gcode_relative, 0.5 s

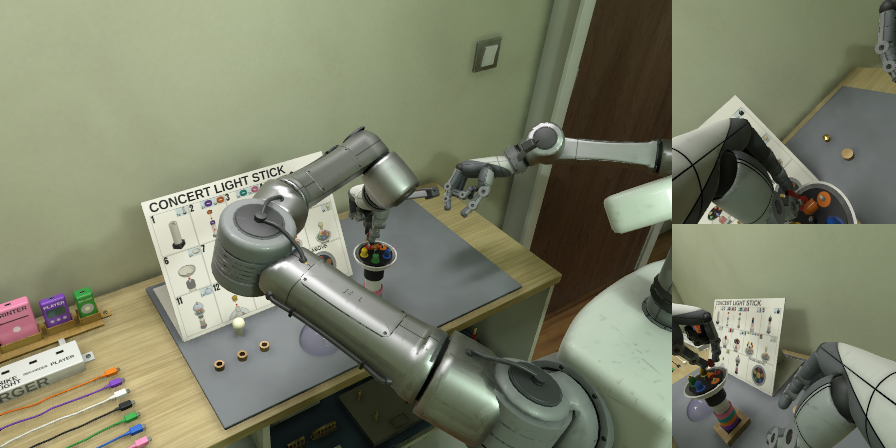R 590 -217 214, -20 68 -71, 96 27 0, 11, tips 15 31 134, 16 71 135, 7 47 80, -11 43 71. L 630 -2 215, 5 -2 -100, -94 33 -5, 1, tips 16 -37 134, 17 -61 136, 7 -49 67, -12 -47 60. Base. Camera -137 686 986, 64 -50 -59, -60 -80 3

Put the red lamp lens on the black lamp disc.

T1 G91 G1 X0.0 Y0.0 Z0.0 A0.0 B0.0 C0.0 S11.1
T2 G91 G1 X2.3 Y-0.9 Z-6.3 A0.4 B-0.6 C0.0 S0.0
T2 M100 (thumb) -1.0 0.1 0.0
